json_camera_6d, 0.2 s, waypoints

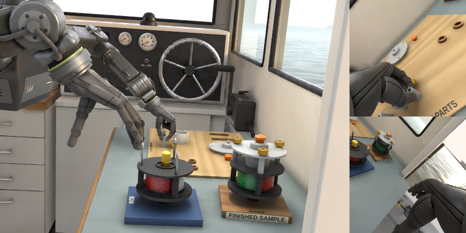R -111 39 671, -7 97 23, 97 1 24, 81, tips 13 -10 103, 18 89 104, 3 90 105, -11 90 102, -24 88 86. L -36 74 1516, -7 97 23, -100 -5 -7, 7, tips 13 -29 105, 20 -49 105, 5 -48 105, -8 -35 50, -18 -34 46. Base. Camera 467, 7 -97 -23
{"right": {"position": [-0.111, 0.039, 0.671], "rotation": [-0.226, -0.242, 0.944, 0.972, 0.013, 0.236], "gripper": 0.081, "thumb": [0.013, -0.010, 0.103], "index": [0.018, 0.089, 0.104], "middle": [0.003, 0.090, 0.105], "ring": [-0.011, 0.090, 0.102], "little": [-0.024, 0.088, 0.086]}, "left": {"position": [-0.036, 0.074, 1.516], "rotation": [0.058, 0.233, -0.971, -0.996, -0.054, -0.072], "gripper": 0.007, "thumb": [0.013, -0.029, 0.105], "index": [0.020, -0.049, 0.105], "middle": [0.005, -0.048, 0.105], "ring": [-0.008, -0.035, 0.050], "little": [-0.018, -0.034, 0.046]}, "base": [0.000, 0.000, 0.000]}

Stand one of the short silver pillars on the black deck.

{"right": {"position": [-0.110, 0.039, 0.671], "rotation": [-0.226, -0.243, 0.944, 0.972, 0.013, 0.236], "gripper": 0.081, "thumb": [0.013, -0.010, 0.103], "index": [0.018, 0.089, 0.104], "middle": [0.003, 0.090, 0.105], "ring": [-0.011, 0.090, 0.102], "little": [-0.024, 0.088, 0.086]}, "left": {"position": [-0.035, 0.074, 1.516], "rotation": [0.057, 0.232, -0.971, -0.996, -0.054, -0.072], "gripper": 0.000, "thumb": [0.014, -0.037, 0.102], "index": [0.020, -0.047, 0.104], "middle": [0.005, -0.044, 0.104], "ring": [-0.008, -0.035, 0.049], "little": [-0.018, -0.035, 0.044]}, "base": [0.000, 0.000, 0.000]}
